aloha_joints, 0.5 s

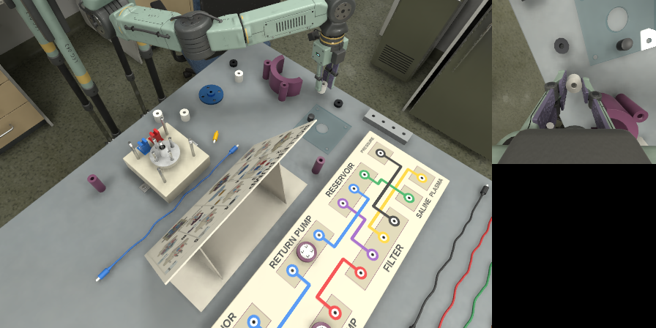R joints -1 104 -89 51 -88 97 -111, 849 296 55, 15 -5 -99, -29 -96 0, 26. Torso joints 602. Base. Camera 1098 -390 783, -29 37 -88, 75 66 3
[-0.022, 1.822, -1.551, 0.894, -1.536, 1.686, -1.935, 0.21, 0.602, 0.000, 0.000, 0.000]

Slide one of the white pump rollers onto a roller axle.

[0.295, 1.903, -1.445, 1.231, -1.447, 1.745, -1.900, 0.00, 0.602, 0.000, 0.000, 0.000]
